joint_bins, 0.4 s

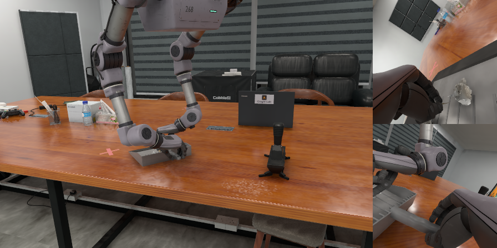R joints -53 -6 73 -101 58 37, -82 4 806, -10 41 -91, 30 88 36, 20, tips 16 29 124, 22 65 125, 5 64 125, -12 62 122, -31 60 109. L joints -55 -1 74 -148 72 -10, -245 61 785, -13 -40 -90, 91 32 -28, 0, tips 17 -41 123, 21 -53 125, 5 -52 124, -12 -43 56, -28 -40 50. Torso joints 630. Base. Camera 724 -779 1257, -66 70 -27, 73 68 -4

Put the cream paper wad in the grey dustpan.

128 128 128 128 128 128 14 128 128 128 128 128 128 128 128 128 128 128 128 128 128 128 130 128 124 128 126 127 0 128 131 130 128 127 129 128 127 129 128 128 128 128 128 128 128 128 128 128
